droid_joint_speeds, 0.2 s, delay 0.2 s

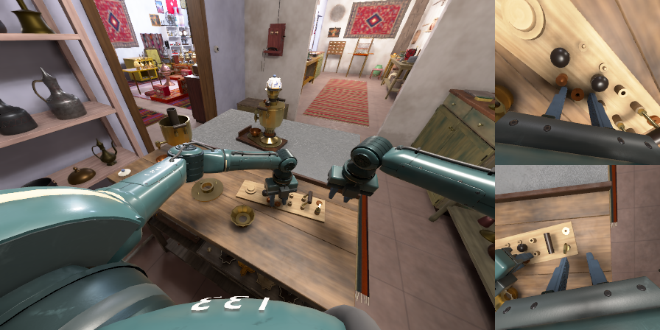R joints 89 17 -96 80 78 -75 -124, 560 -37 144, 25 4 -97, 15 -99 0, 33. L joints 71 26 -87 71 75 -79 -95, 539 149 24, 0 0 -100, 63 -78 0, 40. Torso joints 401. Base. Head 30 38. Camera 104 42 551, 68 39 -62, 49 -87 0

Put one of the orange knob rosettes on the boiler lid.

[0.00, 0.00, 0.00, 0.00, 0.00, 0.00, 0.00, 0.70, 0.00, 0.00, 0.00, 0.00, 0.00, 0.00, 0.00, 1.00, 0.000, 0.000, 0.000, 0.00, 0.00, 0.00]
